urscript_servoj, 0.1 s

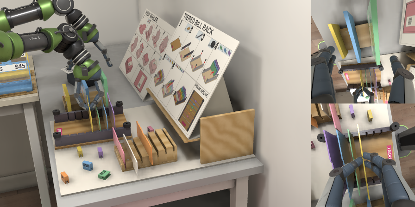R joints -40 19 63 -41 -72 -129, 503 12 101, -10 -33 -94, -99 15 6, 0, tips 0 -7 144, 12 6 146, -12 7 146. L joints 6 3 96 16 -62 155, 551 246 165, 0 0 -100, 96 -28 0, 126, tips 0 75 145, 12 -74 146, -12 -74 147. Torso joints 805. Base. Camera 352 -1324 691, 25 88 -41, 95 -29 -5
servoj([-0.6995, 0.3286, 1.0923, -0.7152, -1.2525, -2.2518]) # right
rq_move(255) # right
set_thumb([0.000, -0.007, 0.144]) # right
set_index([0.012, 0.006, 0.146]) # right
set_middle([-0.012, 0.007, 0.146]) # right
servoj([0.1089, 0.0556, 1.6688, 0.2808, -1.0791, 2.6965]) # left
rq_move(0) # left
set_thumb([0.000, 0.075, 0.145]) # left
set_index([0.012, -0.074, 0.146]) # left
set_middle([-0.012, -0.074, 0.147]) # left
set_torso([0.805])
set_base([0.000, 0.000, 0.0000])

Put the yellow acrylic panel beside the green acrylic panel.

servoj([-0.7033, 0.3377, 1.0718, -0.7213, -1.2514, -2.2444]) # right
rq_move(254) # right
set_thumb([0.000, 0.008, 0.137]) # right
set_index([0.012, -0.011, 0.136]) # right
set_middle([-0.012, -0.010, 0.138]) # right
set_base([0.000, 0.000, -0.0001])
